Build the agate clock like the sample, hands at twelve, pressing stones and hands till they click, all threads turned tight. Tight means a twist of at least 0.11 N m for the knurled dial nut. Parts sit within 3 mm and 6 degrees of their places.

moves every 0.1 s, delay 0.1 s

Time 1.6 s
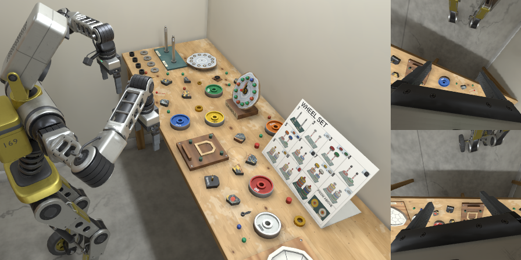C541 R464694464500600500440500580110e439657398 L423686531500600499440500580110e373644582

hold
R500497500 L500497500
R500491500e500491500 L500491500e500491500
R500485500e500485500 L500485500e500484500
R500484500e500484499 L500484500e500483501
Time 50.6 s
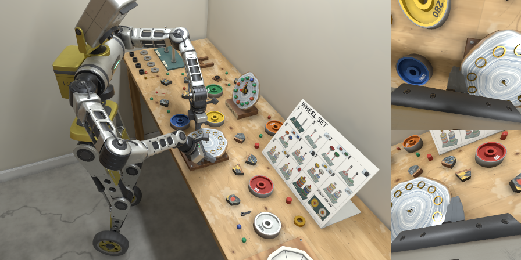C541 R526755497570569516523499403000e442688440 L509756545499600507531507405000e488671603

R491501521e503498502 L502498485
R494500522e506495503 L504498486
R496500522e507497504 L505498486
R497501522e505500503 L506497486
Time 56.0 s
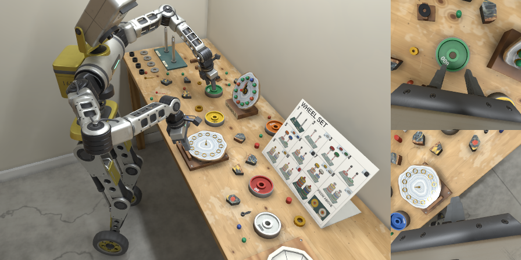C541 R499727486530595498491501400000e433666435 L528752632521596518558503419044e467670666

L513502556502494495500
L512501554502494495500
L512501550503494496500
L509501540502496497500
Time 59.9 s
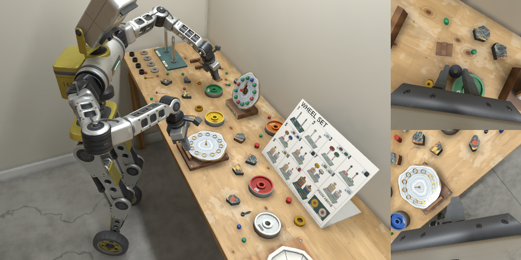C541 R499727486530595498491500400000e432667436 L535753652532592523559500419031e460675673

L494496446500513500500e515497487
L495495446500513501500e517495484
L495495446499513501500
L494495446499514500500
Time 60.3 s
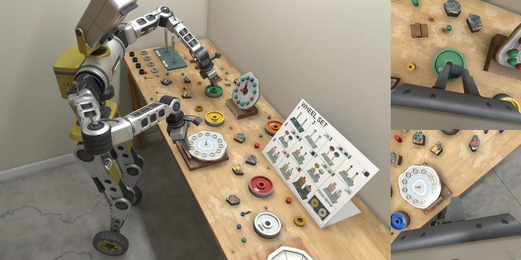C541 R499727486530595498491500400000e432667436 L532751629535592517542500409031e466673667

L494495445500514500500
L495495445500513500500
L495495446500513500500e520495473
L494495446499513500500e519494471
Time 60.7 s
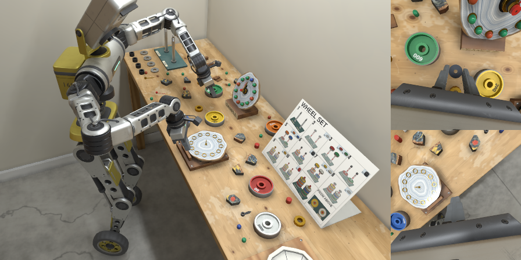C541 R499727486530595498491500400000e432667436 L529749606538592510523501403031e474672658

L494496446499513500500
L494496446500513500500
L494495446500513500500
L494494446500513500500
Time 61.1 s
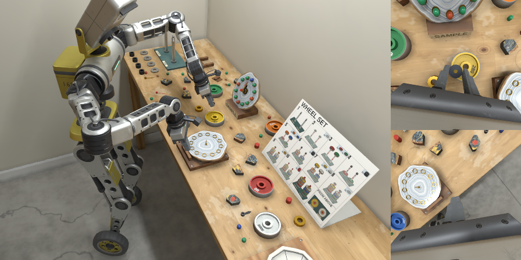C541 R499727486530595498491500400000e432667436 L527747583539592502504500400031e482670645

L494494446500513500500e512499464
L494495446500513500500e510497462
L494495446499514500500e508498461
L494495445499514500500
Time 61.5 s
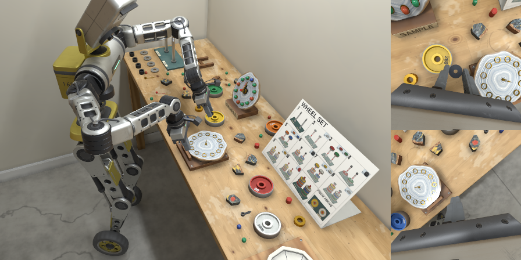C541 R499727486530595498491500400000e432667436 L524745559538592495485501401031e487670629

L494495446500513500500
L493495446500513500500
L494497449500512500500
L495501454499511500500
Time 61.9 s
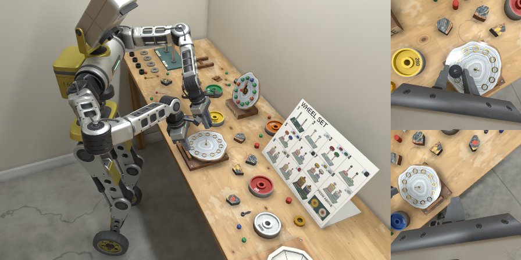C541 R499727486530595498491500400000e433667436 L521743536536592487466500406031e489671611

L496508468499508500500
L498512483500504500500
L499509495500502499500
L500503499
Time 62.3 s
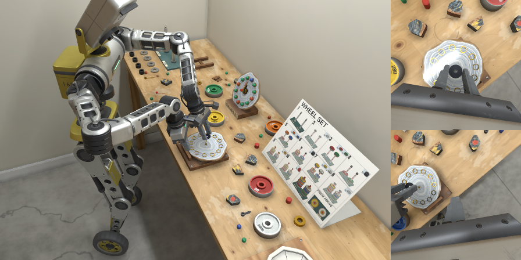C541 R499727486530595498491500400000e432667436 L519745522534592483455500411031e488675600

hold
hold
L500504501
L499507502
